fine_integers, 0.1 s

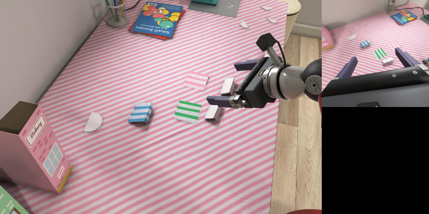R 489 -94 239, 71 -36 -60, -35 -93 14, 110. Camera 487 400 722, 20 -60 -77, -95 -31 -1
48949,-9436,23917,25554,-3693,12244,11000

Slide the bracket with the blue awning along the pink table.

52253,-11947,21341,26167,-2772,12944,11000
